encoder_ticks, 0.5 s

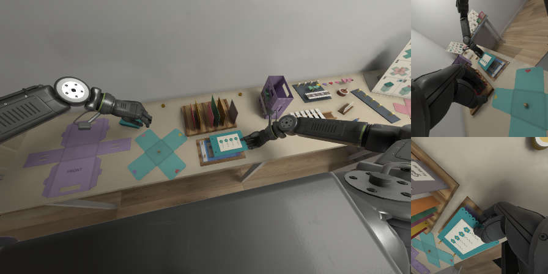R joints 44 77 -85 105 122 -35 83, 385 -245 855, 7 98 -20, 13 -21 -97, 0, tips 14 38 101, 18 48 104, 4 46 102, -11 55 102, -23 57 91. L joints 85 61 -94 108 122 -53 -68, 452 150 1004, 10 -14 -99, 16 98 -12, 11, tips 12 -27 104, 20 -52 105, 5 -51 105, -8 -34 55, -18 -33 50. Torso joints 767. Base. Head -12 60. Camera 118 -14 1421, 49 -10 -87, -20 -98 0
2552,2928,1081,3239,3434,1650,2992,0,14,38,101,18,48,104,4,46,102,-11,55,102,-23,57,91,3015,2737,974,3279,3432,1445,1274,11,12,-27,104,20,-52,105,5,-51,105,-8,-34,55,-18,-33,50,767,0,0,2048,1914,2731

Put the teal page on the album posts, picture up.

2571,2921,1064,3281,3351,1677,3089,0,15,52,94,18,41,100,4,42,100,-11,55,102,-23,57,91,3015,2737,974,3279,3432,1445,1274,12,12,-27,104,20,-52,105,5,-51,105,-8,-33,55,-17,-33,49,767,0,0,2048,1914,2731
